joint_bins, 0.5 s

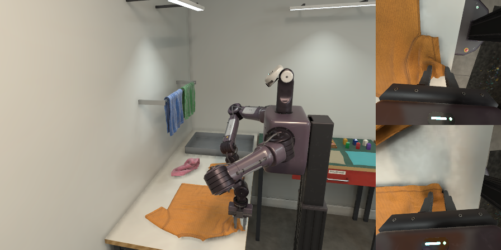R joints 86 41 -125 121 -58 -22 75, 305 -161 816, 0 -1 -100, -100 0 0, 26. L joints 76 44 -123 131 -62 -35 81, 230 160 815, 0 1 -100, -100 0 0, 32. Torso joints 773. Base. Camera 151 1306 1713, 26 -92 -31, -96 -26 -4

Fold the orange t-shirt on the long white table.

128 127 129 126 127 129 127 24 129 128 129 124 129 132 124 35 128 128 128 128
